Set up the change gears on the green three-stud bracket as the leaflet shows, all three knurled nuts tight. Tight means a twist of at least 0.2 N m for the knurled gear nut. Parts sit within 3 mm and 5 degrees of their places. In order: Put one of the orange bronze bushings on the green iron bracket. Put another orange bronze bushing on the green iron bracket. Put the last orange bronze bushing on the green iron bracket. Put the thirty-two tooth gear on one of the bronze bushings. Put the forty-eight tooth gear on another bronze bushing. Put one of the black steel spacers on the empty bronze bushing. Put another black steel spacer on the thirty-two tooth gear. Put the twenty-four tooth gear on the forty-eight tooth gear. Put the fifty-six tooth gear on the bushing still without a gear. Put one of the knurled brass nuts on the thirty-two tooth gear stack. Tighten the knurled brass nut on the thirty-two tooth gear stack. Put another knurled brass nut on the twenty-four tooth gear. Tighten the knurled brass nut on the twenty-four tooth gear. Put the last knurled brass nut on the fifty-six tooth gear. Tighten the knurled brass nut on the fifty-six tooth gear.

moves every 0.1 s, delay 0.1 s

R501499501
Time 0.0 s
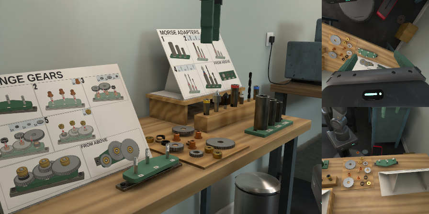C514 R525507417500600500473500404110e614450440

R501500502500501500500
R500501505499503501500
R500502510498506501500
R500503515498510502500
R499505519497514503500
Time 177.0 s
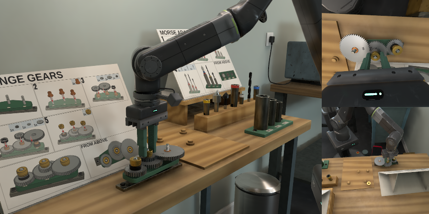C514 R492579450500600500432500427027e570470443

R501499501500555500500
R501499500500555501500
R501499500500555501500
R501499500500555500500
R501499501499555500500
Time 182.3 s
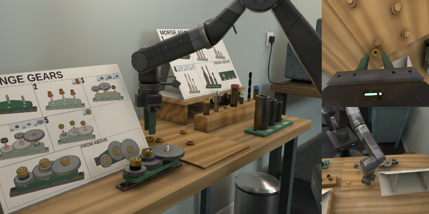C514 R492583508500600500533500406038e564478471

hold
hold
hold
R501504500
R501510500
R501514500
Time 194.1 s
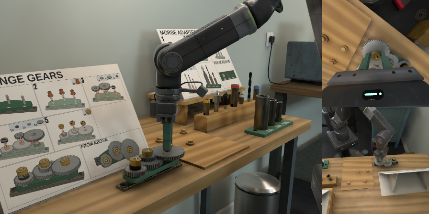C514 R505578460500600500499500400032e579464448

R501499500500446500500
R501499500500445500500
R501499500500445501500
R501499501500446501500
R501499501501446500500
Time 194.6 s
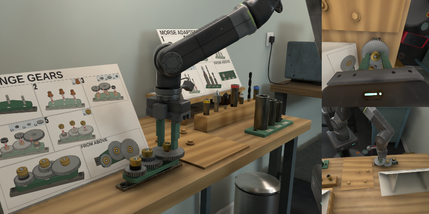C514 R505578460500600500586500449032e579464448

R501500500501446500500
R501500500500446500500
R501499500500446500500
R501499500500446500500
R501499500500446500500
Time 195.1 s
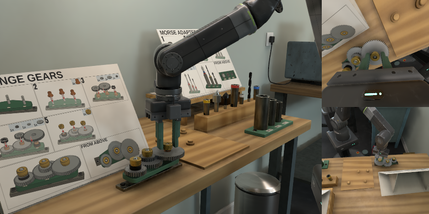C514 R505578460500600500588500548032e579464448

R501499500500446500500
R501499500500449500500
R501499500500468500500
hold
hold
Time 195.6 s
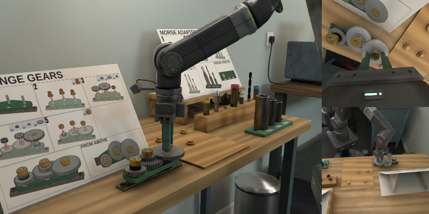C514 R505578460500600500518500598032e579464447

R501500501500500501481
hold
R501499500
hold
hold
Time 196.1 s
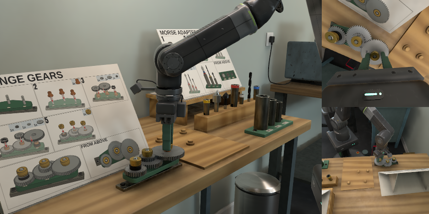C514 R505578460499600500517500599030e579464447

hold
R501499501500504500500
R501499501500523500500
R501499501500544500500
R501499501500553500500
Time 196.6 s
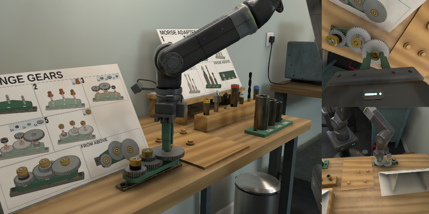C514 R505578459500600500531500595027e579464447

R501499501500555500500
R501499502499555500500
R501499502499555500500
R501499502500555500500
R501499502501555500500
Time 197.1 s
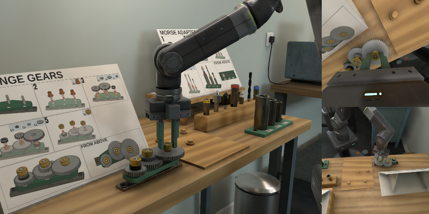C514 R505578459500600499597500523027e579464448

R502499502500555500500
R502499502500555500500
R502499502500555499500
R502499502500555499500
R502499502500555500500
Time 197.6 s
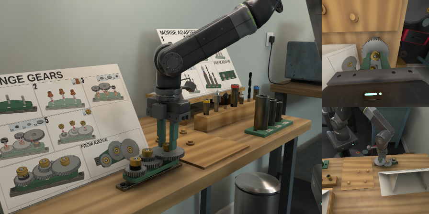C514 R505578459499600500569500428027e579464448

R502499502500555500500
R502499501500555499500
R502499501500555499500
R502499501500555500500
R502499501500555500500
